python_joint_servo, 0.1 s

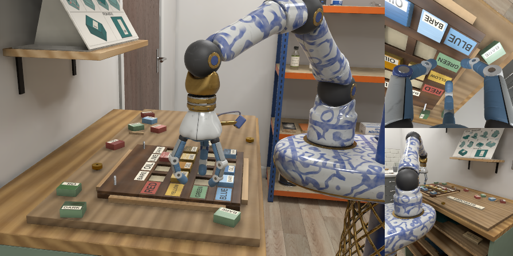R joints -57 45 -10 68 8 68 -40, 419 447 75, -1 0 -100, 6 100 0, 53, tips 0 -35 146, 30 17 146, -30 18 146. Torso joints 543. Base. Camera 334 1241 418, 12 -95 -28, -99 -14 3
arm.servo_j([-0.992, 0.782, -0.180, 1.194, 0.147, 1.180, -0.704])
arm.gripper.move(0.053)
arm.move_thumb(0.000, -0.035, 0.146)
arm.move_index(0.030, 0.017, 0.146)
arm.move_middle(-0.030, 0.018, 0.146)
torso.move(0.543)
base.move(0.000, 0.000, 0.000)

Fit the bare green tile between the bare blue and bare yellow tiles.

arm.servo_j([-0.990, 0.804, -0.075, 1.144, 0.066, 1.201, -1.025])
